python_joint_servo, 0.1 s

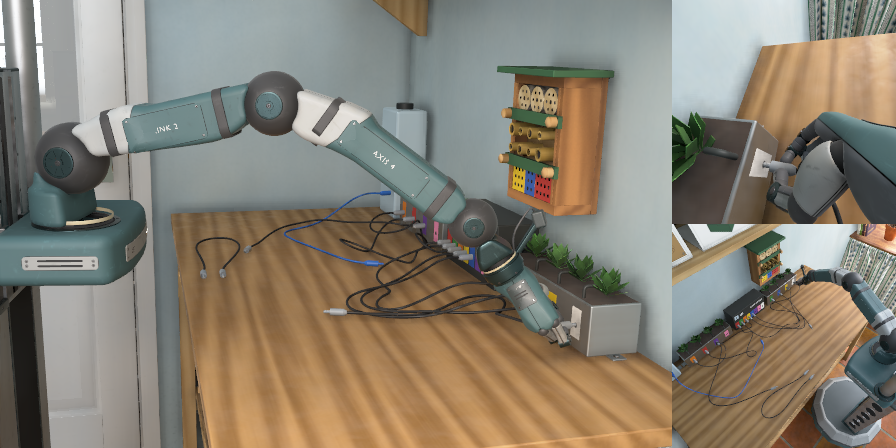R joints 11 68 58 18 100, 845 -121 34, 66 48 -58, 9 -82 -57, 1, tips 18 36 106, 18 58 108, 7 45 63. Torso joints 649. Base. Camera 371 -1303 479, 8 97 -22, 100 -8 2
arm.servo_j([0.191, 1.180, 1.011, 0.316, 1.743])
arm.gripper.move(0.001)
arm.move_thumb(0.018, 0.036, 0.106)
arm.move_index(0.018, 0.058, 0.108)
arm.move_middle(0.007, 0.045, 0.063)
torso.move(0.649)
base.move(0.000, 0.000, 0.000)

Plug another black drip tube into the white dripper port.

arm.servo_j([0.189, 1.193, 0.985, 0.330, 1.745])
arm.gripper.move(0.000)
arm.move_thumb(0.021, 0.061, 0.088)
arm.move_index(0.025, 0.033, 0.089)
